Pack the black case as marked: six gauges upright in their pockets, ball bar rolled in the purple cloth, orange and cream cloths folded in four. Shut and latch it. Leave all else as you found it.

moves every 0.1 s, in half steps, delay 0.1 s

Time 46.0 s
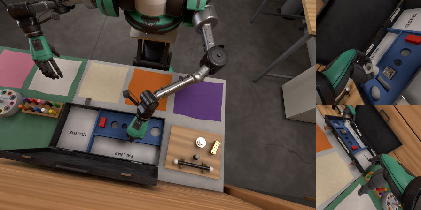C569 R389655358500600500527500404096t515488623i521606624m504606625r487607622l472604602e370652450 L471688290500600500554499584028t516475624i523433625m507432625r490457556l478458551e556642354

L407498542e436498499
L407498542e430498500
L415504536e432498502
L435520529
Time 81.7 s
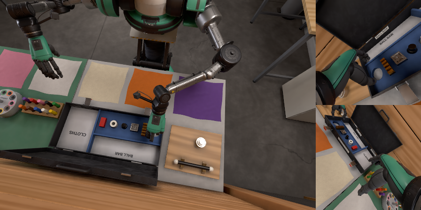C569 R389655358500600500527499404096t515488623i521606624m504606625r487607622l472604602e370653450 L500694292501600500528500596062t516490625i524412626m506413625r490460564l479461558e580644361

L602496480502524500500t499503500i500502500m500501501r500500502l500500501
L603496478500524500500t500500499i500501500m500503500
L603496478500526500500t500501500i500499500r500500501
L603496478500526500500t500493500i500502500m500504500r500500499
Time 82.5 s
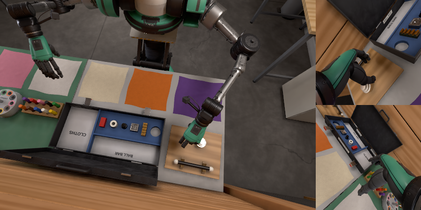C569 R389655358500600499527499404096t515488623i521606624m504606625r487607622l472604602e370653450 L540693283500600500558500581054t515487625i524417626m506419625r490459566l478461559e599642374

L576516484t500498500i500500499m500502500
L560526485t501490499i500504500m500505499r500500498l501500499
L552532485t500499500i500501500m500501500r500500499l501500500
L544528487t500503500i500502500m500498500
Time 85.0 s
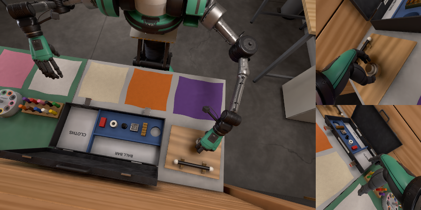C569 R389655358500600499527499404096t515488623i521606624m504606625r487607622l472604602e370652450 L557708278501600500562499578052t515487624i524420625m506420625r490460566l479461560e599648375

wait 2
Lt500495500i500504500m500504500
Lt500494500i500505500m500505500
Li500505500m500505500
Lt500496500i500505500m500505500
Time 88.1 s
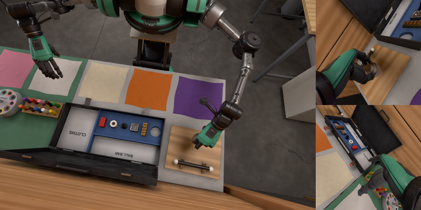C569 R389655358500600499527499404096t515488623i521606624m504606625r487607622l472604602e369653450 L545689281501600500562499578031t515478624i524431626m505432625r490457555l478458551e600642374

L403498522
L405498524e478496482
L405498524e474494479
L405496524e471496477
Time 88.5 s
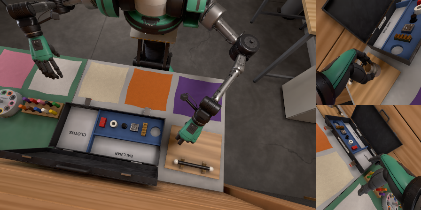C569 R389655358500600500527499404096t515488623i521606624m504606625r487607622l472604602e370652450 L526688286501600500562499578031t515478624i524431626m505432625r490457555l478458551e595641370

L405500524e465502473
L407500522e463502473
L407500522e461502473
L424508518498500502500e464506479
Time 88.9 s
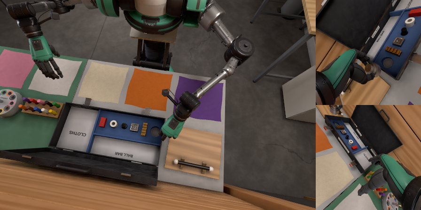C569 R389655358500600500527500404096t515488623i521606624m504606625r487607622l472604602e370653450 L507689291501600501562499578031t515478624i524431626m505432625r490457555l478458551e587642364

L444526515e472512485
L466538511
L478542508
L490536502500500500500
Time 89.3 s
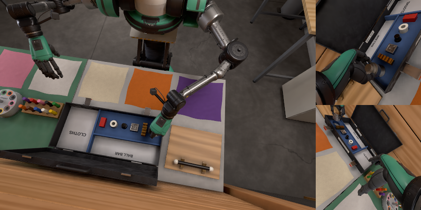C569 R389655358500600500527499404096t515488623i521606624m504606625r487607622l472604602e370653450 L499695293500600500562500578031t515478624i524431626m505432625r490457555l478458551e583644362

L496534500
L500522500t502465488m501515495
hold
hold
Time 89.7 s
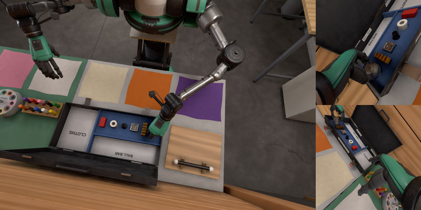C569 R389655358500600500527499404096t515488623i521606624m504606625r487607622l472604602e370653450 L498701293500600500562500578032t514478624i524431626m506431625r490457555l478458551e582647362

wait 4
L500496502
Lt505465488
hold
hold
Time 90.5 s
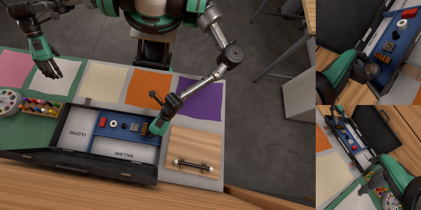C569 R389655358500600500527499404096t515488623i521606624m504606625r487607622l472604602e370652450 L498700293500600500562500578032t514478624i524431626m506431625r490457555l478458551e582646362

L500500500
L500502500
L500504500
L500508500
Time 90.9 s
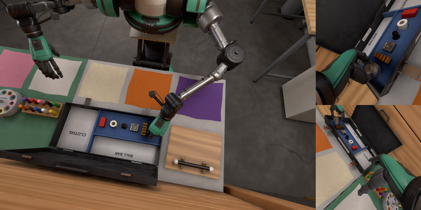C569 R389655358500600500527499404096t515488623i521606624m504606625r487607622l472604602e370653450 L498701293500600500562500578032t515478624i524431626m506431625r490457555l478458551e582647362

L500510500
L500510502
L500510502
L500510502
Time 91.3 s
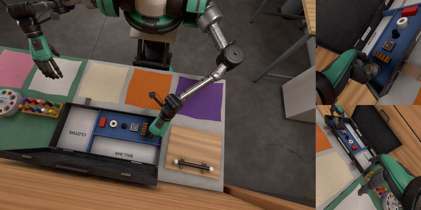C569 R389655358500600500527499404096t515488623i521606624m504606625r487607622l472604602e370653450 L498703293500600500562500578032t515478624i524431626m506431625r490457555l478458551e582648362

L500512500
L500498502
hold
hold
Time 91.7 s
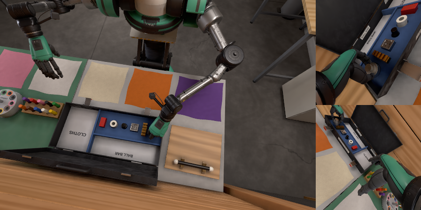C569 R389655358500600500527500404096t515488623i521606624m504606625r487607622l472604602e370653450 L498704293500600500562500578032t515477624i524431626m506431625r490457555l478458551e582648362

hold
hold
hold
hold
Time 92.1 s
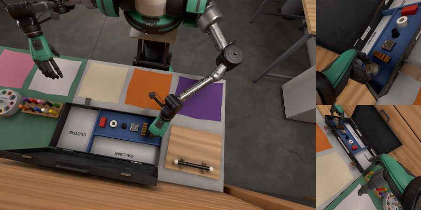C569 R389655358500600500527499404096t515488623i521606624m504606625r487607622l472604602e370653450 L498704293500600500562500578032t515477624i524431626m506431625r490457555l478458551e582648362

L498498500
L498498498
L500502498t505466488i497521493m499516493
L500504500
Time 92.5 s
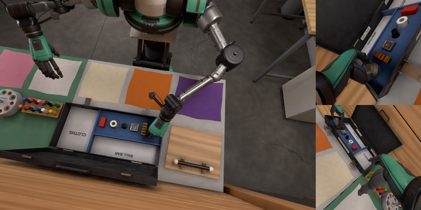C569 R389655358500600500527499404096t515488623i521606624m504606625r487607622l472604602e370652450 L498704293500600500562500578032t515478624i524431626m506431625r490457555l478458551e581648362

L500506500
L500506500
L502508500
L502508502
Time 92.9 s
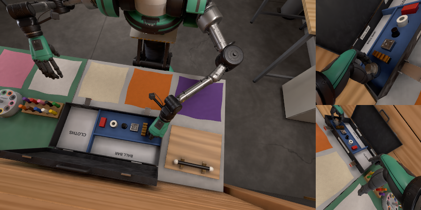C569 R389655358500600500527499404096t515488623i521606624m504606625r487607622l472604602e370652450 L498706293500600500562500578031t516478624i523431626m505432625r490457555l478458551e581649362

L500506500
L500506500
L500504500
L500504502
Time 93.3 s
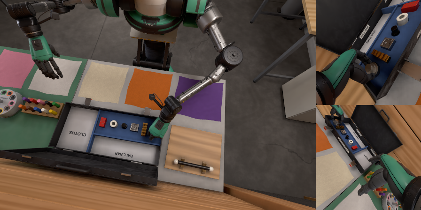C569 R389655358500600500527499404096t515488623i521606624m504606625r487607622l472604602e370653450 L498707293500600500562500578031t516478624i523431626m505432625r490457555l478458551e581650362

hold
L500502502t502465488m500514495
hold
hold
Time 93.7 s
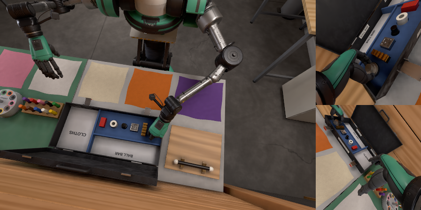C569 R389655358500600499527499404096t515488623i521606624m504606625r487607622l472604602e370652450 L498708293500600500562500578031t516478624i523431626m505432625r490457555l478458551e581650363

L500502500t501482496i499511498m500508498
Lt501500500i500500501m500501500
Lt501501500i500499500m500499500
Lt501500500i500498500m500498500
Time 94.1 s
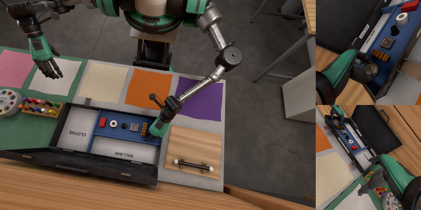C569 R389655358500600499527499404096t515488623i521606624m504606625r487607622l472604602e370653450 L498708293500600500562500578035t516481625i523431626m505431625r490457555l478458551e581650363

Lt500500499i500497500m500497500
Lt500501500i500497500m500497500
Lt499506499i500491499m500490500r500502504l500501503
Lm501489500
Lt499503500i500495500r500502507l501502506
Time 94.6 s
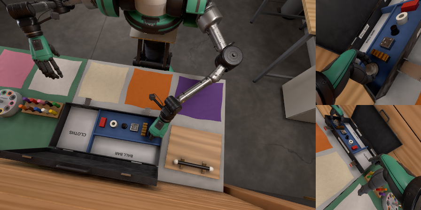C569 R389655358500600499527499404096t515488623i521606624m504606625r487607622l472604602e370653450 L498708293500600500562500578046t516485624i523424625m505424625r490458558l478459552e581650363

Lt499500500i500499500m501499500
Lt499498500m500502500r500500504l500500503
Li500501500r500500502l500500502
L500500500r500500502l500500502
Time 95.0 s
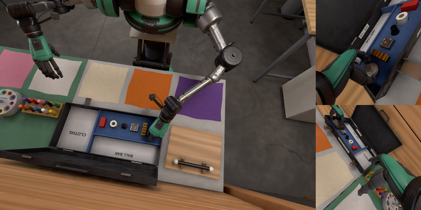C569 R389655358500600499527499404096t515488623i521606624m504606625r487607622l472604602e370653450 L498708293500600500562500578049t515485624i523421625m506421625r490459564l478460558e581650363

hold
Lr500500502
L500496500
L500474500
L502450500
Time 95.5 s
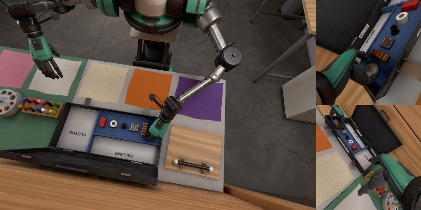C569 R389655358500600500527499404096t515488623i521606624m504606625r487607622l472604602e370653450 L498707293500600500562500578049t515485624i523422625m506421625r490459566l478461559e581649362

L516432492
L532430481498496500500t500499500i500501500m500502500
L553450459494488502500t501494500i500503500r500500499
L565480441490478506500t500498500i500502500e522488510
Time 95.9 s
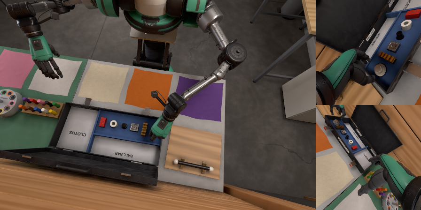C569 R389655358500600499527499404096t515488623i521606624m504606625r487607622l472604602e370652450 L503694289500600498560502580046t515483624i523423625m506423625r490459566l478461559e584645363

L576498432488472508500t500495500i500503500m500502500
L576500430486470508500t501487498i500507499m500507499r500500498l501500498
L576500432484470506500t500501500i500501500m500500501r500500501l501500500
L576500432484470506500t500494499i500504499m500503499r500500499l500500499
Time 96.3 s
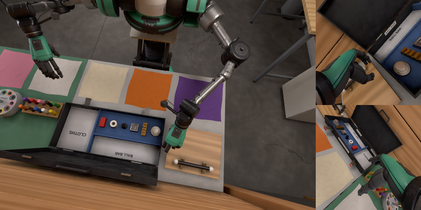C569 R389655358500600499527499404096t515488623i521606624m504606625r487607622l472604602e370653450 L518694274496599489542512590032t516474623i523428625m506427625r490460565l479461558e587645365

L576498430484470506500t499505501i500499500m500500501r500500501l500500501
L574500432486472508500t500502501m500502501
L567508440488476506500i500499501
L561516451490482504500m500501500e494504498
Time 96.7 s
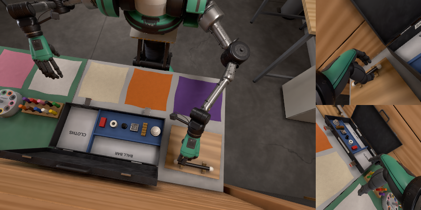C569 R389655358500600499527499404096t515488623i521606624m504606625r487607622l472604602e370653450 L533694260495598479523522595036t515478624i524427625m506427626r490460566l479461559e587647365

L551526463
L545532473496496500500
L542538479
L540536481
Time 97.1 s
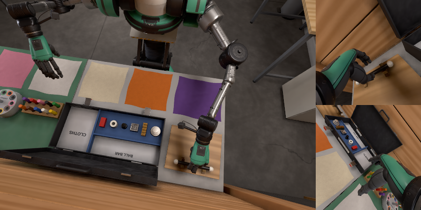C569 R389655358500600499527499404096t515488623i521606624m504606625r487607622l472604602e370652450 L542701254495597476519525595036t515479624i523428626m506428625r490460566l479461559e585649365

L526524489
hold
L500500500
hold
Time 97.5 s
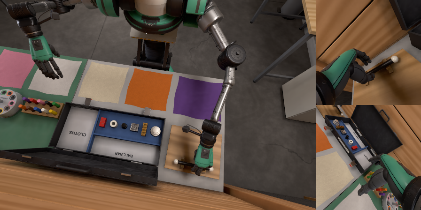C569 R389655358500600499527499404096t515488623i521606624m504606625r487607622l472604602e370652450 L546704252495597476519525595036t515479624i523428626m506428625r490460566l479461559e585650365

hold
L500502500
L500506500
L500510500
L500512500
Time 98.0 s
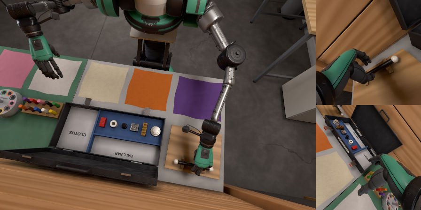C569 R389655358500600499527499404096t515488623i521606624m504606625r487607622l472604602e370652450 L545705252495597476519525595036t515479624i523428626m506428625r490460566l479461559e584650364

L502512500
L502512500502502500500
L500510498
L498510498500500500500
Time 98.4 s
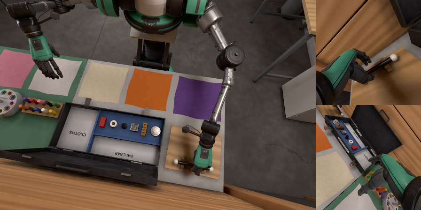C569 R389655358500600499527499404096t515488623i521606624m504606625r487607622l472604602e370652450 L546707252495597476520524595036t515479624i523428626m506428625r490460566l479461559e583651364

L500510496
L500512498
L500512498
L500512498
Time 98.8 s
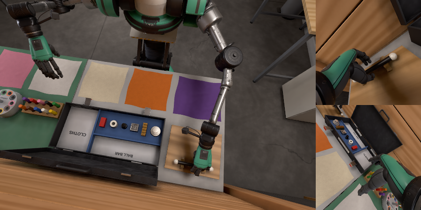C569 R389655358500600499527499404096t515488623i521606624m504606625r487607622l472604602e370652450 L545710251495597476520524595036t515479624i523428626m506428625r490460566l479461559e582652364

L500510496
L500506498
hold
L500500500
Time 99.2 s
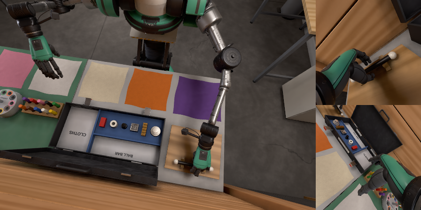C569 R389655358500600499527499404096t515488623i521606624m504606625r487607622l472604602e370652450 L546712251495597476519524595036t515479624i523428626m506428625r490460566l479461559e581653363

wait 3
Lt500497500i500503500m500502500
Lt500495500i500506500m500505500
Lt500495500i500506500m500505500
Lt500495500i500506500m500505500
Lt500496500i500506500m500505500
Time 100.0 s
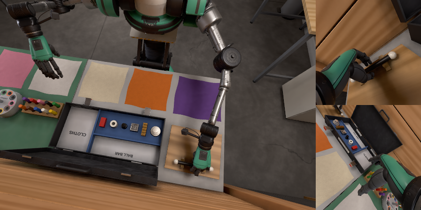C569 R389655358500600499527499404096t515488623i521606624m504606625r487607622l472604602e370652450 L545712251495597476519524595026t515474624i523434626m506433625r490460566l479461559e581653363

Lt500496500i500506500m500505500
Lt500496500i500506500m500505500
Lt500496500i500502500m500505500
Li500501499m500506500
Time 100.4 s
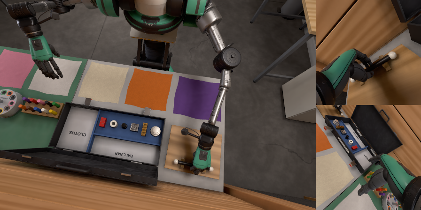C569 R389655358500600500527499404096t515488623i521606624m504606625r487607622l472604602e370652450 L545711251495597476519525595016t515470625i524439626m506439626r490460566l479461559e581653363

Lt500490497i499508498m500505498r500500499
Lt502479492i498513495m500509494r500500497l500500498
Lt503469486i497518493m499514491
Lm499514493r500500497l501500497
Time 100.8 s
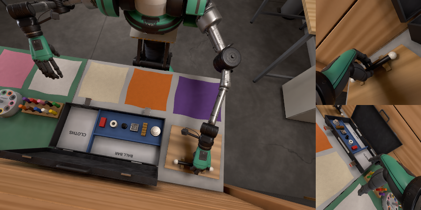C569 R389655358500600500527499404096t515488623i521606624m504606625r487607622l472604602e370652450 L545712251495597476519524595012t516467624i524440626m506440625r490460563l479461558e581653363

Lt503471487r500500497
Ll501499498
Li496518493r500500497l500499498
hold
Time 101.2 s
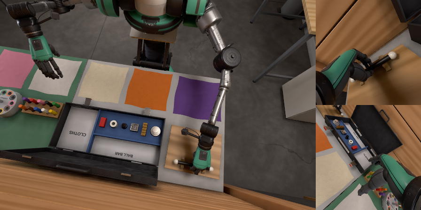C569 R389655358500600500527499404096t515488623i521606624m504606625r487607622l472604602e370652450 L545712251495597476519524595012t515467624i523440626m506440625r490460560l479460554e581653363

Li497518493r500499497l500500498
L500492500
L500480500m499515493r500499498l500499498
L500462504
L502450514
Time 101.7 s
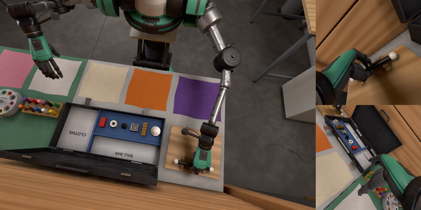C569 R389655358500600500527500404096t515488623i521606624m504606625r487607622l472604602e370652450 L545710251495597476519524595012t515467624i524441626m505440625r490459557l479459552e582652364

L505446528m500514493r499499499l500499499
L509454546502500500500e555476527
L513470566506500500500e563476537
L516488586510500498500
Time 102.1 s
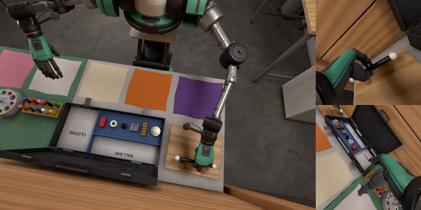C569 R389655358500600500527499404096t515488623i521606624m504606625r487607622l472604602e370653450 L547700257496597476519524595012t515467624i524441626m506440625r490458556l478458551e592648369

L518498598510500498500
L518504602510500498500
L518504602510500500500
L518504600512500500500
